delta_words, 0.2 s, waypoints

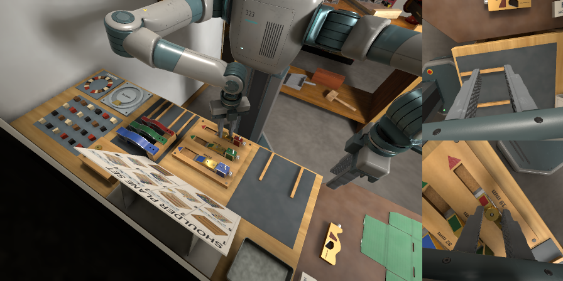R 77 596 464, 0 100 0, 98 0 20, 31. L 363 480 223, 0 100 0, -53 0 -85, 40. Base. Camera 649, 3 81 58, 100 -3 0

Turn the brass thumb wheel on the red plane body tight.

R left 1 away 1 ccw 35 L right 0 tipaway 0 B500500500
